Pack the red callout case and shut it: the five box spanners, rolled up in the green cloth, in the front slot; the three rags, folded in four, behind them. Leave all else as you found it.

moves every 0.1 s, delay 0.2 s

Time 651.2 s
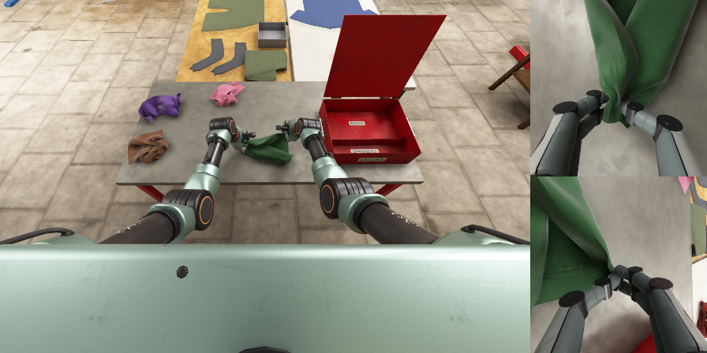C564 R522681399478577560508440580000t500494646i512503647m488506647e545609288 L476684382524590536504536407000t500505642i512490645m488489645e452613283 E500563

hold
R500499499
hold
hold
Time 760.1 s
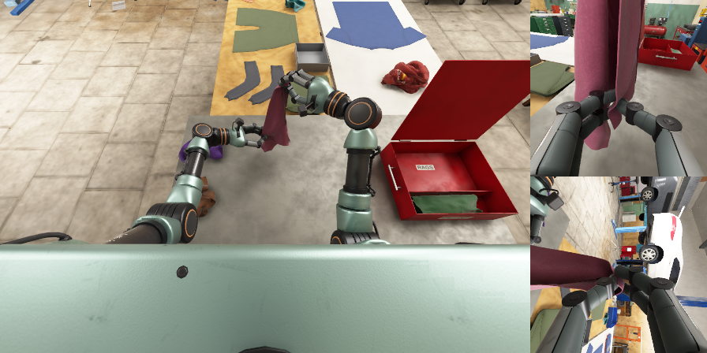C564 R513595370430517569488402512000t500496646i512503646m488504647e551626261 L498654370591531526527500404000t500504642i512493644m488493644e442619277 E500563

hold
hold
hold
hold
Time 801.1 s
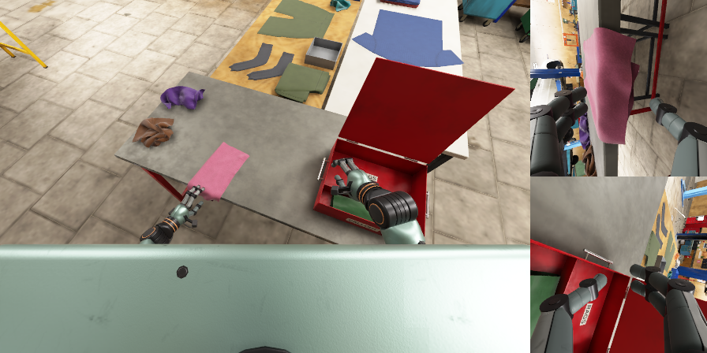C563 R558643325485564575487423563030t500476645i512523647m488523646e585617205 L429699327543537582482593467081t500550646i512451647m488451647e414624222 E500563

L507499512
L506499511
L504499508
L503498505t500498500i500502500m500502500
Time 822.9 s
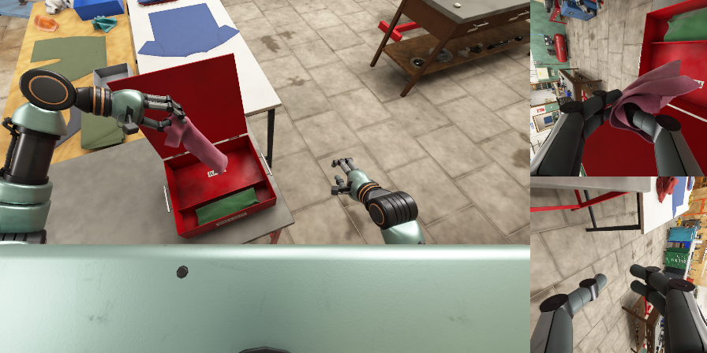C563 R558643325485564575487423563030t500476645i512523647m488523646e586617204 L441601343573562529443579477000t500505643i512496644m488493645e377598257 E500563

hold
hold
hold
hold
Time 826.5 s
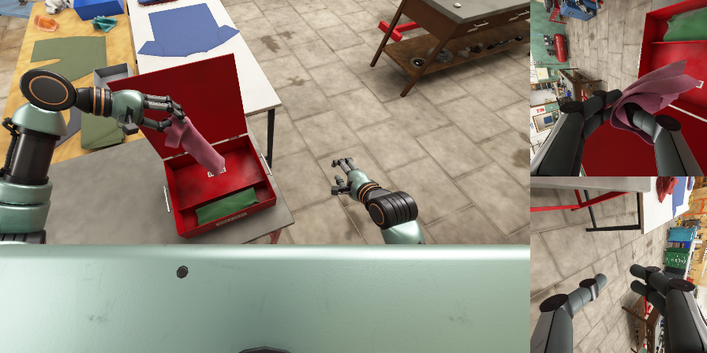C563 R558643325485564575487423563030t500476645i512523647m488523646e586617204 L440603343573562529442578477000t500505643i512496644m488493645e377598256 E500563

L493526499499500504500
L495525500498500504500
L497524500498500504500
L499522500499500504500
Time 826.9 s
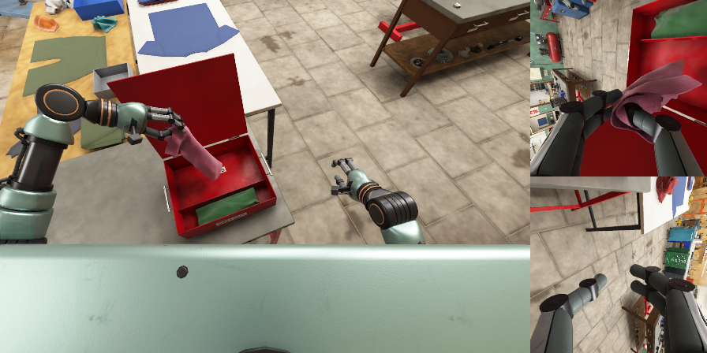C563 R558643325485564575487423563030t500476645i512523647m488523646e586617205 L436614343570566527438575475000t500505643i512496644m488493645e379602254 E500563

L500521499499500504500
L502521499499500504500
L508519502498500504500
L514517505498500505500
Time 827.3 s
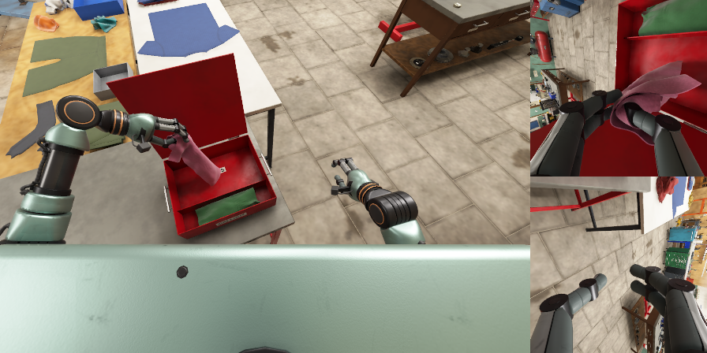C563 R558643325485564575487423563030t500476645i512523647m488523646e586617204 L435624344566571526434571474000t500505643i512496644m488493645e384607254 E500563

L520516507498499505500
L524516508498499505500
L524515508499500505500
L523514508499500504500
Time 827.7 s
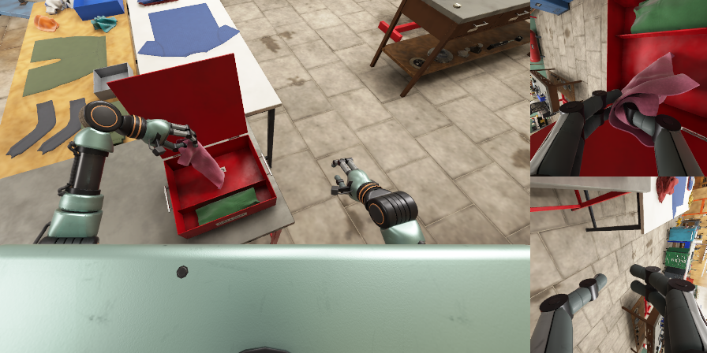C563 R558643325485564575487424563030t500476645i512523647m488523646e586617204 L442633346561576524430566471000t500505643i512496644m488493645e400617259 E500563

L521515507499500502500t500482490
L520515507
L519515507
L519516507
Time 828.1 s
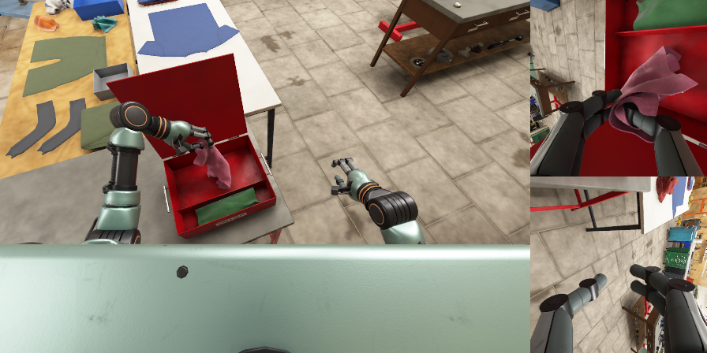C563 R558643325485564575487423563030t500476645i512523647m488523646e585617204 L451640350558579523427562470000t500504643i512496644m488493645e415622263 E500563

L520515507t500482489i500515493m500516492
L520514506
L519514506
L519514507
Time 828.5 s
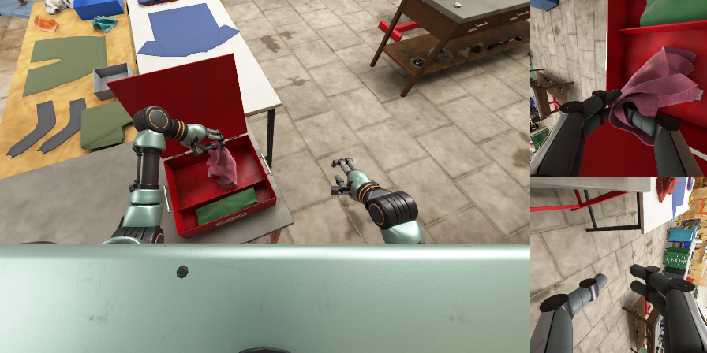C564 R558643325485564575487423563030t500476645i512523647m488523646e585617204 L460647354558579523427562470000t500504643i512496644m488493645e426624264 E500563

L520514508
L521514508
L521514507
L520513507
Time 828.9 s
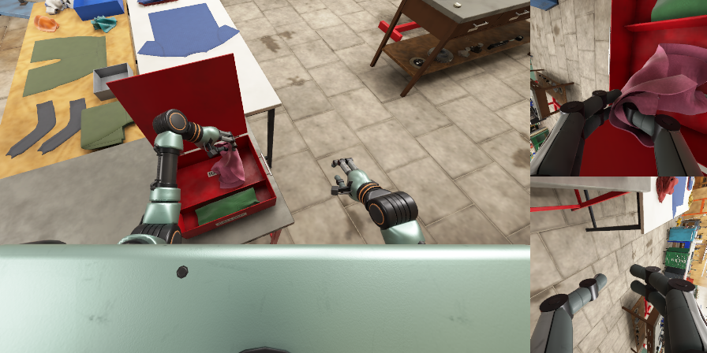C563 R558643325485564575487423563030t500476645i512523647m488523646e585617204 L469654357558579523427562471000t500504643i512496645m488493645e436624266 E500563

L520513507
L520512507
L518511506
L515509506
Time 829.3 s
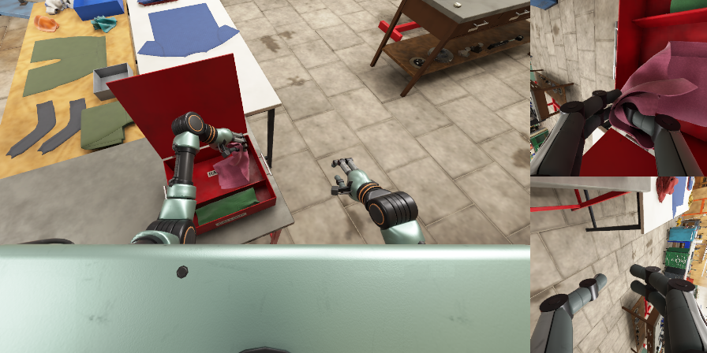C564 R558643325485564575487423563030t500476645i512523647m488523646e585617204 L478660361558579523427562470000t500504643i512496645m488493645e444623269 E500563

L512507505
L508504502
L504502500
hold
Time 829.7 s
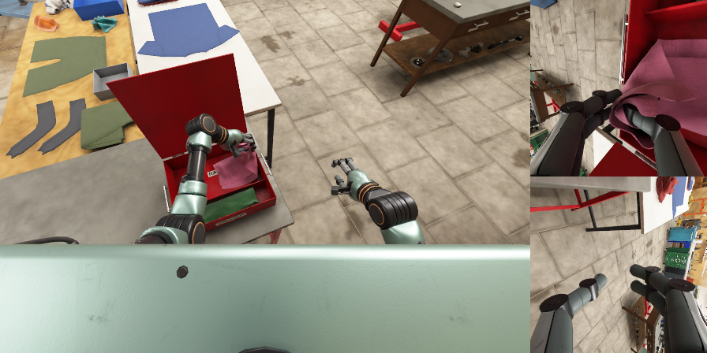C564 R558643325485564575487423563030t500476645i512523647m488523646e585617204 L484664363557579523427562470000t500504643i512496645m488493645e447622270 E500563

hold
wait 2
L499499499
L498499498
hold
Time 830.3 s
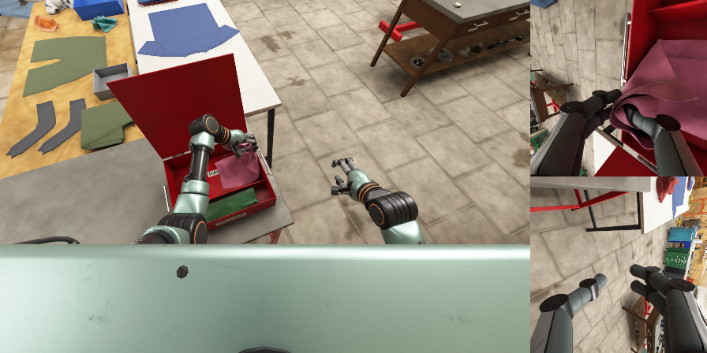C564 R558643325485564575487423563030t500476645i512523647m488523646e585617204 L485665364557579523427562470000t500504643i512496645m488493645e448622271 E500563

hold
hold
hold
L495497498499500502500
L490495496498500505500
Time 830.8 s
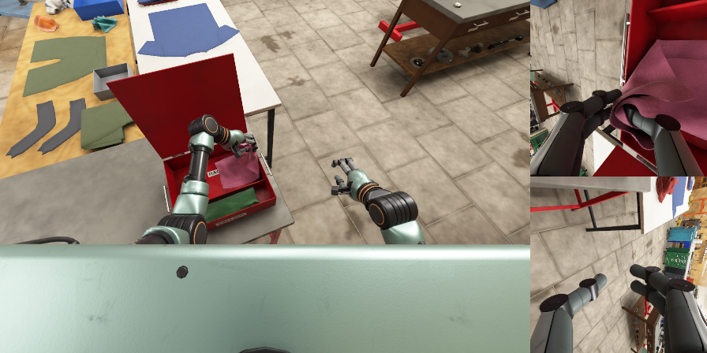C564 R558643325485564575487423563030t500476645i512523647m488523646e585617204 L485665363557579523427562470000t500504643i512496645m488493645e448622270 E500563

L485494494498500507500
L483495493497500508500
L482496493496500509500
L483497493496500509500
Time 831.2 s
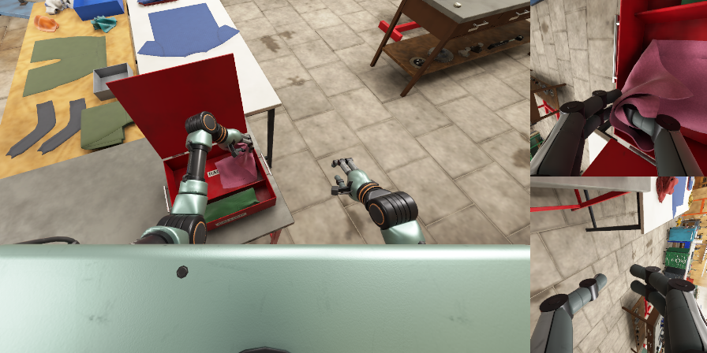C564 R558643325485564575487423563030t500476645i512523647m488523646e585617204 L479663361550584520422554468000t500504643i512496645m488493645e447622270 E500563

L484499494496500509500
L486501494496500509500
L487502494496500509500
L487504494497501509500
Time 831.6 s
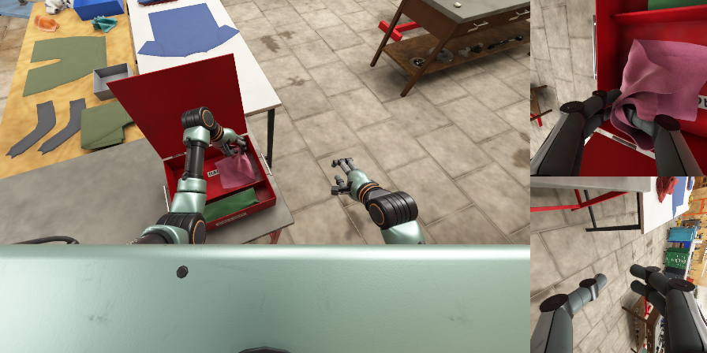C564 R558643325485564575487423563030t500476645i512523647m488523646e585617204 L472663359538591515415540465000t500504643i512496645m488493645e447622271 E500563

L487507495497501509500
L488509495496500509500
L488509495496500510500
L489509495496500510500
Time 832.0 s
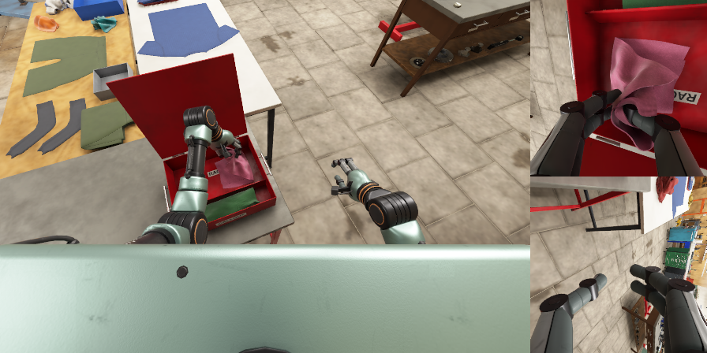C563 R558643325485564575487423563030t500476645i512523647m488523646e585617204 L466666357525596510411527464000t500504643i512496645m488493645e448621272 E500563

L489510495496500509500
L489512495497500509500
L490514496497500509500
L491515496496500508500
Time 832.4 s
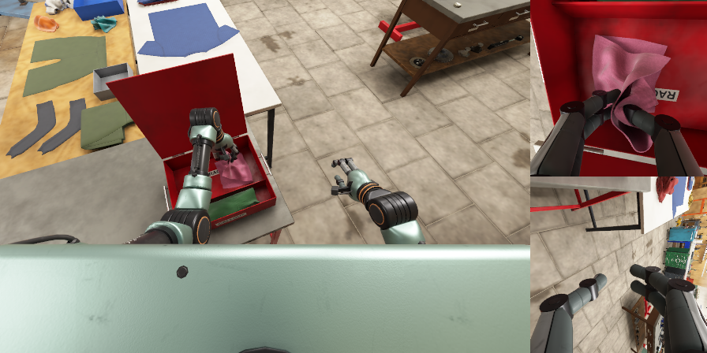C564 R558643325485564575487423563030t500476645i512523647m488523646e585617204 L461671355511599504408511463000t500504643i512496645m488493645e450620273 E500563

L492514496496500507500
L492514496497500506500
L494511497498500505500
L496507498498500503500
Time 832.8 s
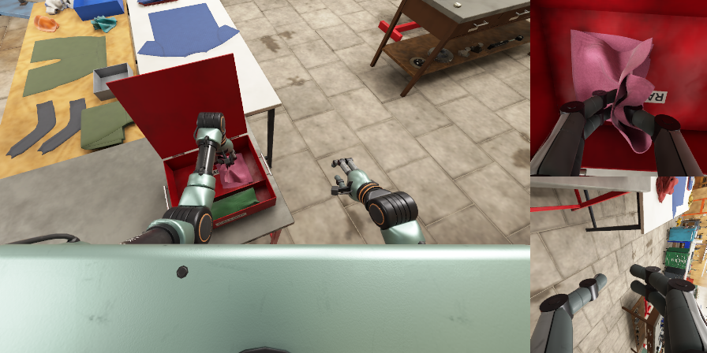C564 R558643325485564575487423563030t500476645i512523647m488523646e585617204 L457678354500600499407499463000t500504642i512496645m488493645e451619275 E500563

L498503499499500502500
hold
hold
hold
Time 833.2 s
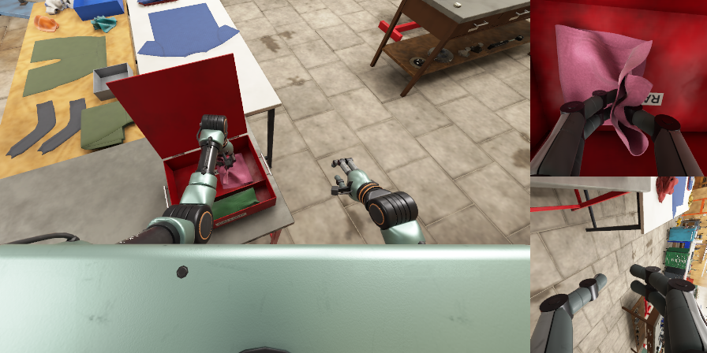C564 R558643325485564575487423563030t500476645i512523647m488523646e585617204 L456680353496600497407495463000t500504642i512496645m488493645e451619276 E500563

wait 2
L501502499
L502504499
L502505499
L502505499
L503505499
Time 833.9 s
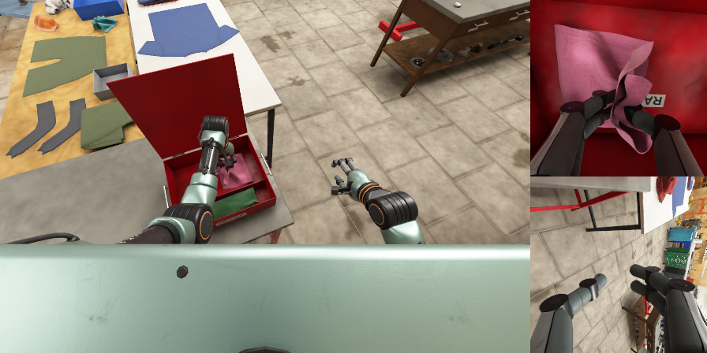C564 R558643325485564575487423563030t500476645i512523647m488523646e585617204 L457682353496600497407495463000t500504642i512496645m488493645e452619276 E500563

L502504499t500483490
L498502498t500488494i500510495m500511495
L495500497t500501500i500499499m500501499
L494499496501500501500t500510502i500491501m500494501
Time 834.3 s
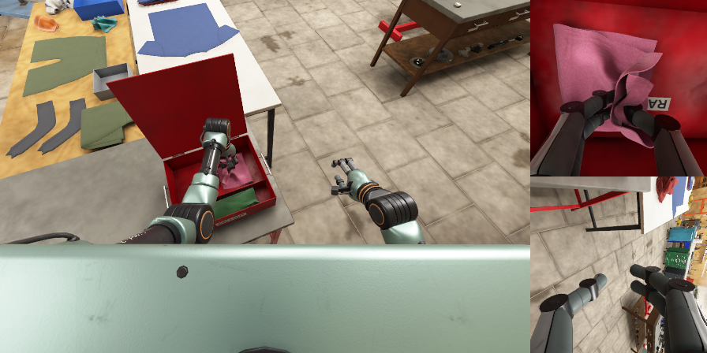C564 R558643325485564575487423563030t500476645i512523647m488523646e585617204 L457684353496600497407495463000t500504642i512496645m488493645e452618276 E500563

L494499496t500511503i500491501
L495499497t500514503i500488502m500490502
L495499497t500507501i500494501m500494501
L495499497t500506500i500493500m500493500
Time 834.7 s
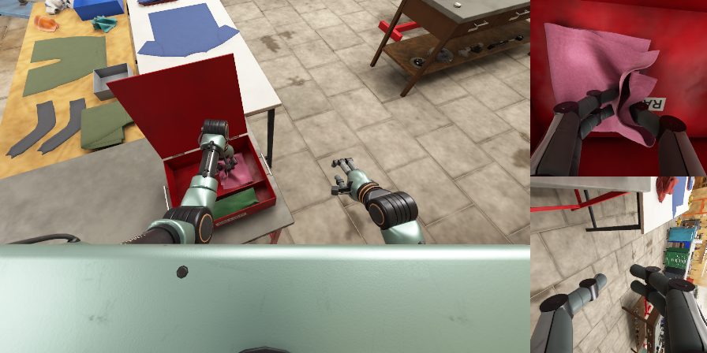C563 R558643325485564575487423563030t500476645i512523647m488523646e585617204 L455684352495600498407495463011t500515645i512486646m488487646e451620274 E500563

L495499497i500496500m500496500
L495499497t500505500i500494500m500494500
L495499497
L496499498t500506500i500494500m500494500
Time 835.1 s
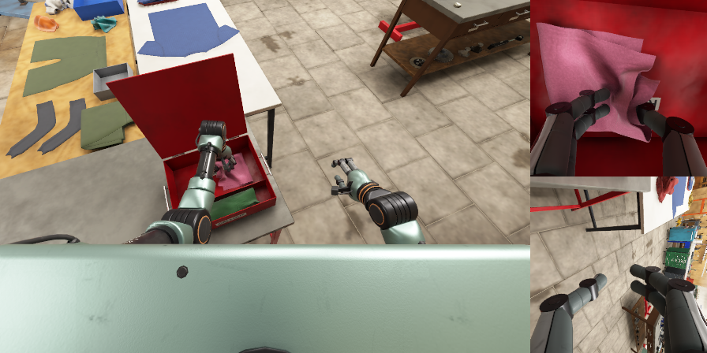C564 R558643325485564575487423563030t500476645i512523647m488523646e585617204 L453684351495600498407495463024t500521645i512480647m488480647e450620273 E500563

L496499498t500504500i500496500m500496500
L495499497t500506500i500494500m500494500
L494499497t500504500i500496500m500496500
L495499497t500506500i500494500m500494500
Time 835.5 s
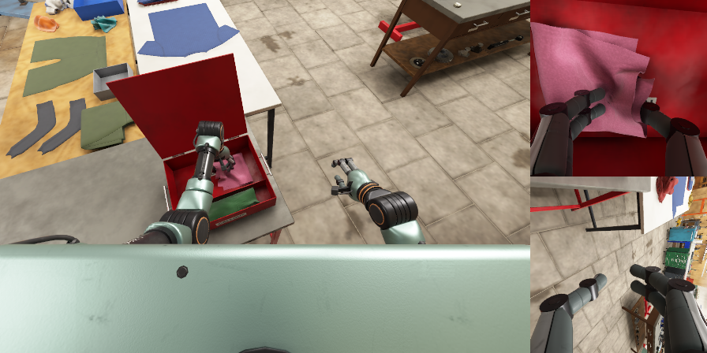C564 R558643325485564575487423563030t500476645i512523647m488523646e585617204 L451684351495600498407495463036t500527645i512474647m488474647e449621273 E500563

L495499497t500504500i500496500m500496500
L495499497t500506500i500494500m500494500
L495499498t500503500i500496500m500496500
L496499498t500506500i500494500m500494500
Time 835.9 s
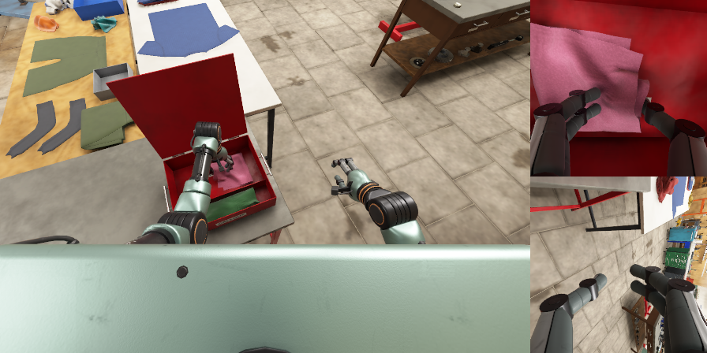C564 R558643325485564575487423563030t500476645i512523647m488523646e585617204 L449684350495600498407495463048t500533645i512468647m488468647e448621272 E500563

L495499497
L493500496
L492502495
L489502494
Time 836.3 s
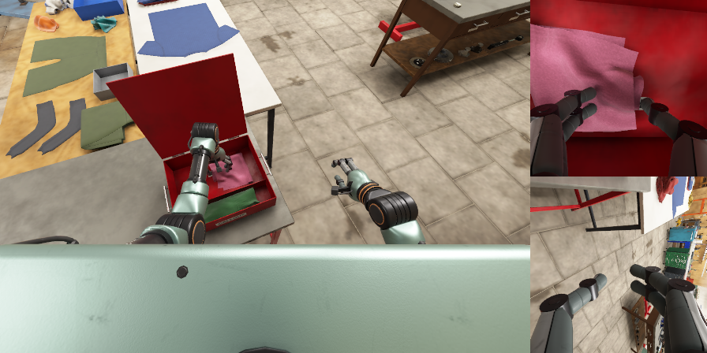C564 R558643325485564575487423563030t500476645i512523647m488523646e585617204 L447684349495600498407495463059t500539645i512463647m488463647e446622271 E500563

L486502493
L486501493
L486500493501500500500
L487496494502500498500
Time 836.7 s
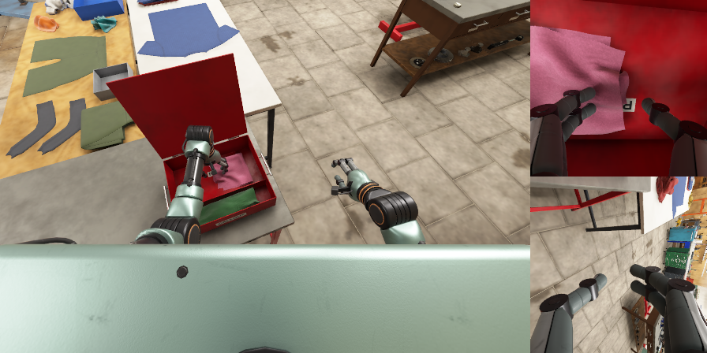C564 R558643325485564575487423563030t500476645i512523647m488523646e585617204 L442685347495600498407495463059t500539645i512462647m488463647e442623268 E500563

L487493494502500495500
L489488495502500493500
L491486495503500493500
L495486497503500493500
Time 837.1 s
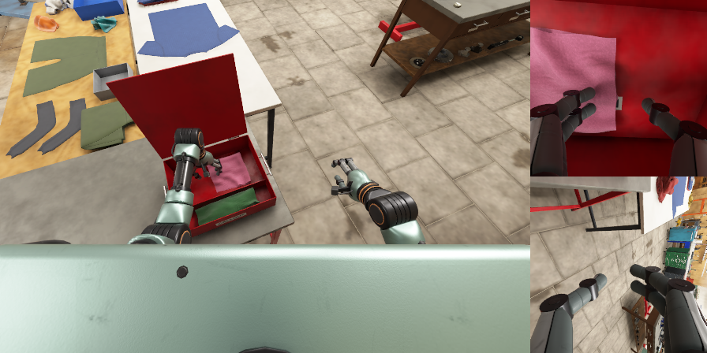C563 R558643325485564575487423563030t500476645i512523647m488523646e585617204 L437683344502600500407502463059t500539645i512462647m488463647e436625265 E500563

L498486498502500494500
L500485499502500494500
L500485499503500494500
L500485499503500494500
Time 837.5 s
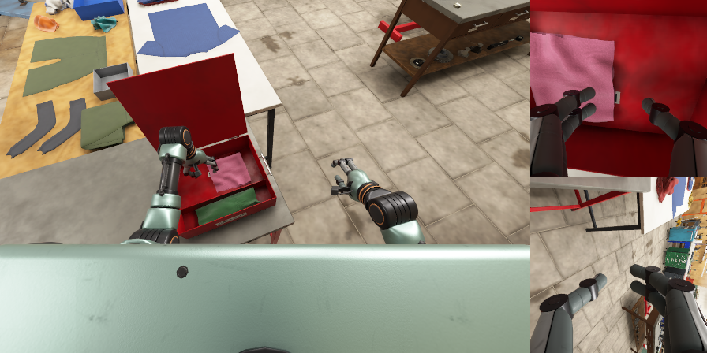C563 R558643325485564575487423563030t500476645i512523647m488523646e585617204 L436676344511599504408512463059t500539645i512462647m488463647e430625262 E500563

L500484498502500494500
L501483498502500493500
L501483498503500493500
L501485498502500494500
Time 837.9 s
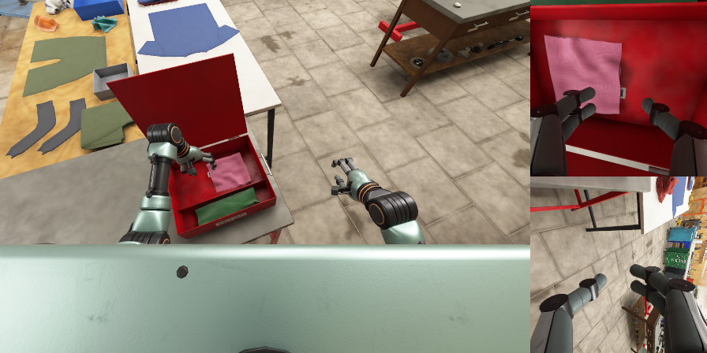C563 R558643325485564575487423563030t500476645i512523647m488523646e585617204 L436670344520598508410522464059t500539645i512462647m488463647e424625261 E500563

L502486499502500495500
L501489500502500497500
L501492499501500498500
L501495499500500498500
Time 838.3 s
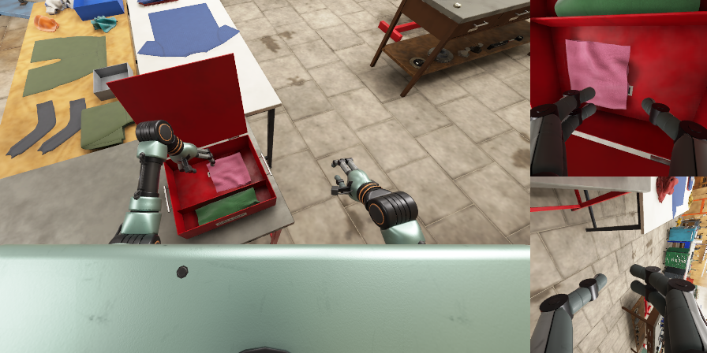C563 R558643325485564575487423563030t500476645i512523647m488523646e586617204 L437664344527596511411529464059t500539645i512462647m488463647e420625259 E500563

hold
hold
L498500496501497500500t500496500i500504500m500504500
L496500494502494501500i500503500m500503500
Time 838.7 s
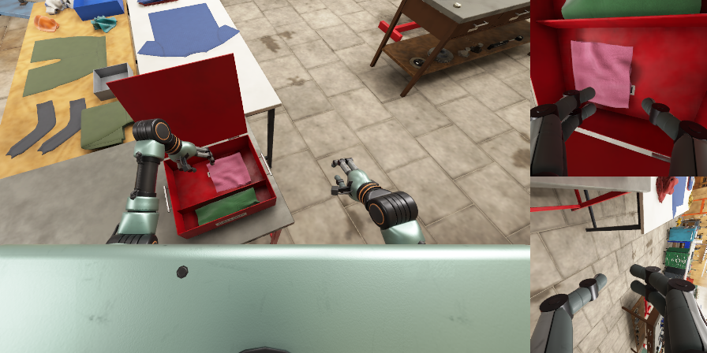C563 R558643325485564575487423563030t500476645i512523647m488523646e585617204 L437663344529595511412531464059t500539645i512462647m488463647e419624259 E500563

L495501493504490501500t500488498i500509499m500509499
L495502493505488501500t500497500i500503500m500502500
L495503493505487501500t500489498i500509498m500509498
L495502494505486501500t500503501i500499500m500498500
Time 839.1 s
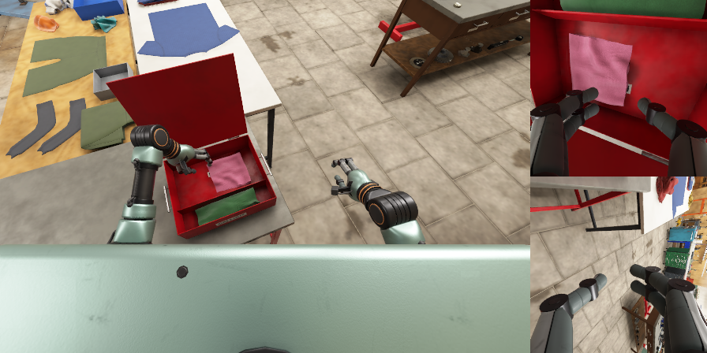C563 R558643325485564575487423563030t500476645i512523647m488523646e585617204 L435664342525595520417532454045t500531645i512468646m488469646e417626252 E500563

L495500493506486500500
L495499492506487499500t500506501i500496501m500496501
L496497491506487499500
L497496491507487498500
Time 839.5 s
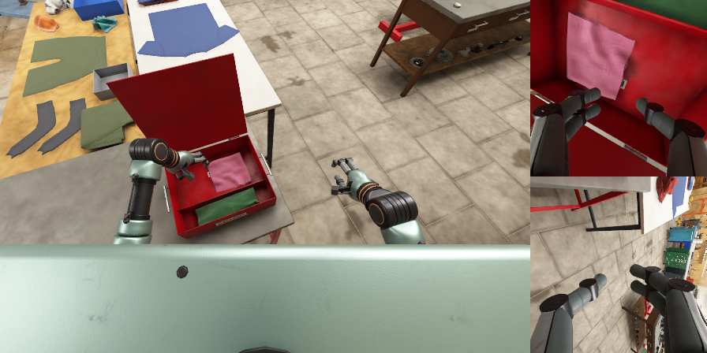C563 R558643325485564575487424563030t500476645i512523647m488523646e585617204 L433664339520593532428536441048t500533645i512468646m488468646e415626243 E500563

L498494491507488497500
L499492491507488497500
L500491491508488496500
L501490490508488496500
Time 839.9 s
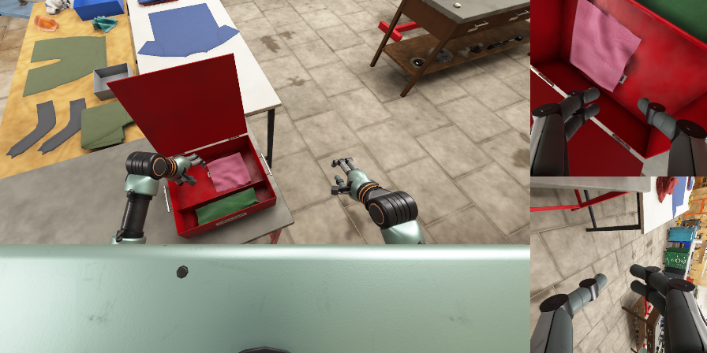C563 R558643325485564575487423563030t500476645i512523647m488523646e586617205 L432662336516588545441545433049t500534645i512468647m488467646e413625233 E500563

L502488490508489495500
L502486490508490494500
L503484489508490493500
L505483489508490492500
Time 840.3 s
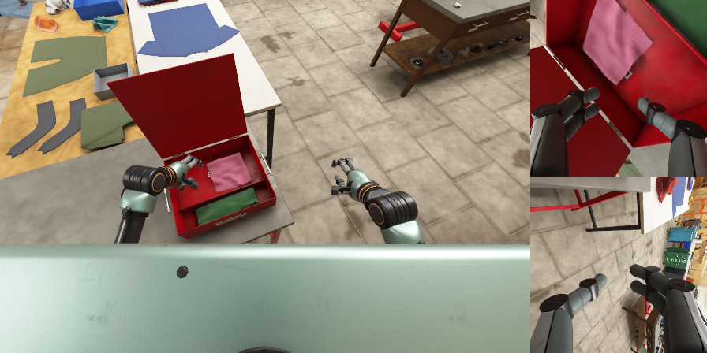C563 R558643325485564575487423563030t500476645i512523647m488523646e585617205 L432657333514581557457557430049t500534645i512468647m488467646e410623222 E500563

L506482489508491492500
L507480489508492492500
L507481490507493492500
L506483491507494492500
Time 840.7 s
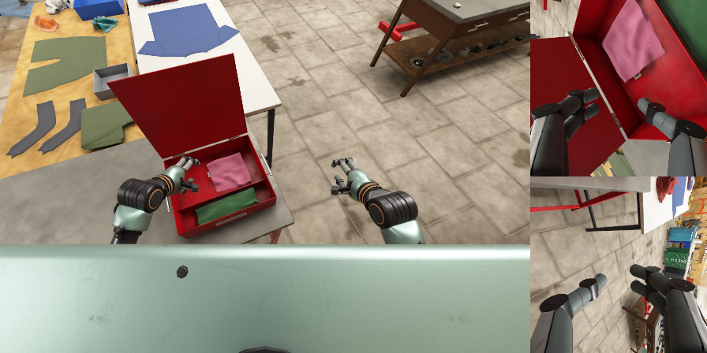C563 R558643325485564575487423563030t500476645i512523647m488523646e585617205 L435649328515572568474569433049t500534645i512468647m488467646e408619212 E500563

L505487493505496494500
L504490495503498496500
L502495497
L501498499501500499500
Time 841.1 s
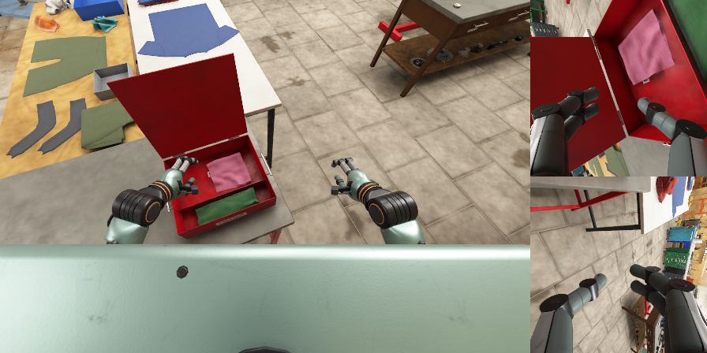C563 R558643325485564575487423563030t500476645i512523647m488523646e585617205 L437643326516565574486576437049t500534645i512468647m488467646e407616207 E500563

hold
hold
hold
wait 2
L500500500
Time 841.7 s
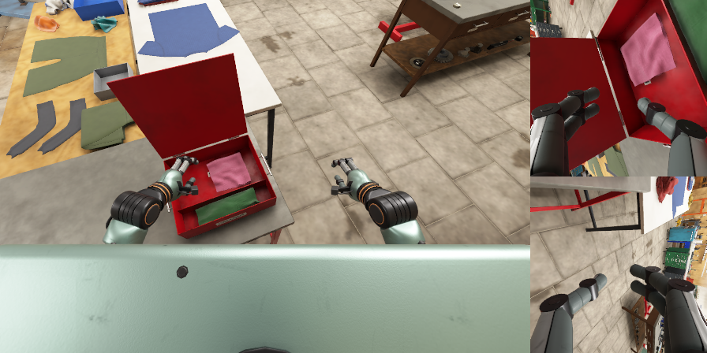C563 R558643325485564575487423563030t500476645i512523647m488523646e585617205 L438643326517564575486577437049t500534645i512468647m488467646e406616206 E500563

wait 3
B499502501
B496509504
B492518508
B488528512
B484536516
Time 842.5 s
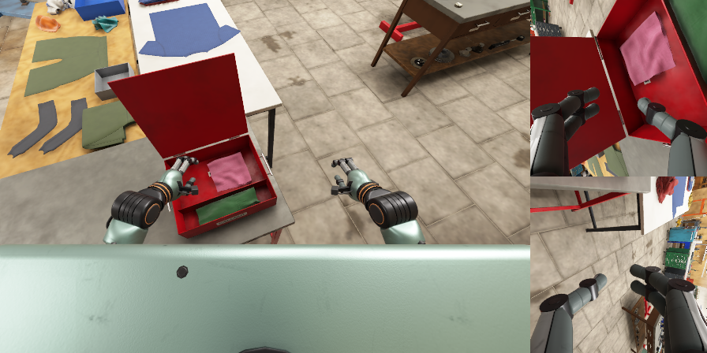C564 R557643325484564575487424563030t500476645i512523647m488523646e582617204 L437643325516564575486576437049t500534645i512468647m488467646e404616204 E500563

B480544519
B476550522
B474555525
B473559527
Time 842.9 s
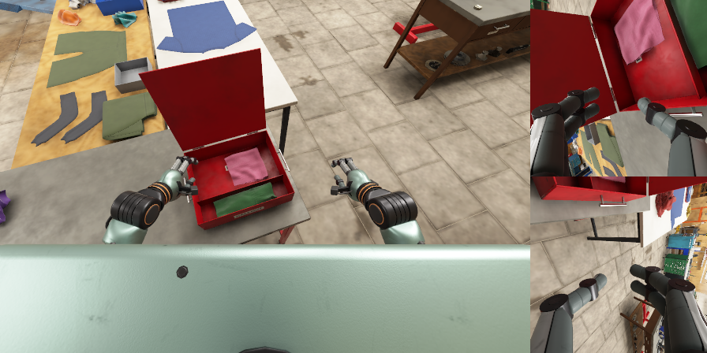C564 R557643325485564575487423563030t500476645i512523647m488523646e582617203 L437643325517564575486577437049t500534645i512468647m488467646e403616203 E500563

B472562528
B471562528
B472559527
B473558526
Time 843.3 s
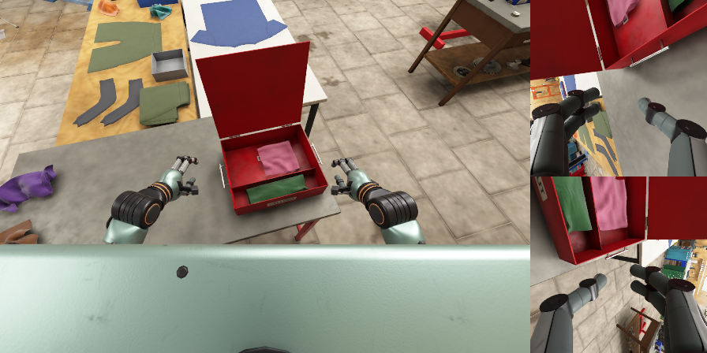C563 R558643325485564575487423563030t500476645i512523647m488523646e582617204 L437643326517564575486577437049t500534645i512468647m488467646e403616203 E500563

B475553524
B477549522
B480542519
B485534515
